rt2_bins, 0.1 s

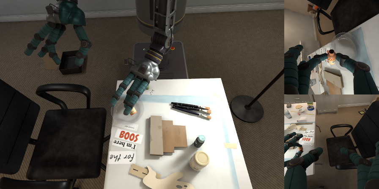R 637 -444 273, 74 -10 -67, -13 -99 0, 70, tips 0 -51 232, 37 164 206, 0 48 235, -37 161 210. L 755 -184 75, 66 -48 -58, -57 19 -80, 26, tips 0 29 231, 37 -124 232, 0 -25 233, -37 -124 232. Camera 1168 -69 808, -53 -6 -84, -2 100 -6

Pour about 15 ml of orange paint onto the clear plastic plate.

0 128 128 128 128 128 128 165 128 128 128 128 128 128 128 128 128 128 128 128 130 127 127 137 122 122 240 128 128 128 128 128 128 128 128 128 128 128 128
